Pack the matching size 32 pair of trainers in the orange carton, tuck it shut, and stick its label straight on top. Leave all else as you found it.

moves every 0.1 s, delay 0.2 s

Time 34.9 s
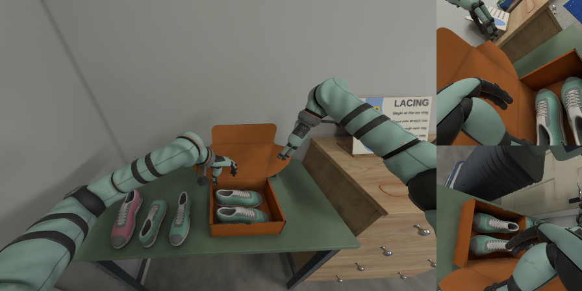C535 R559580352499591541432529433058t513504605i518575606m503575605e597553287 L502597338507600507413509452059t512497604i518425605m504425606e414582302

L485486507508527509500
L485486507507526508500
L485486507507526508500
L485486507508526508500
L485486508508526509500
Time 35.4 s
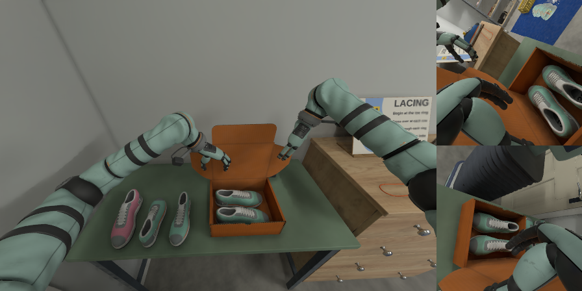C535 R559580352499591541432529433058t513504605i518575606m503575605e597553287 L494590343498598520400498501059t512497604i518425605m504425606e413575304

L484486508508526509500
L485487507507525508500
L486488506507524508500
L489490504505518506500e507492504
L493493502503510504500
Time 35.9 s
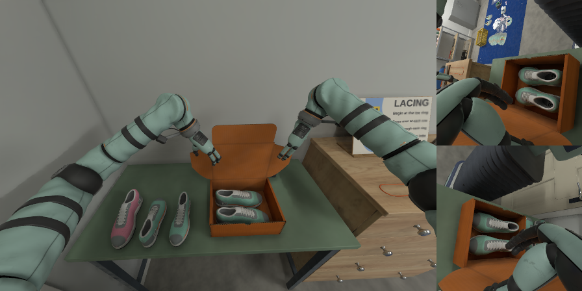C535 R559580352499591541432529433058t513504605i518575606m503575605e597553287 L485583348497593536414480547059t512497604i518425605m504425606e414566306

L496495501502506503500
L497497500501504502500
L498497500501504501500
L498496500502504501500
L498497500
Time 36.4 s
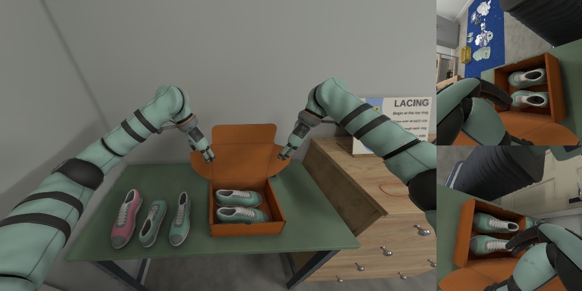C535 R559580352499591541432529433058t513504605i518575606m503575605e597553287 L482581349498592540425472560059t512497604i518425605m504425606e416563307

hold
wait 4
R501499499 L501498498
L501498498500501500500
hold
hold
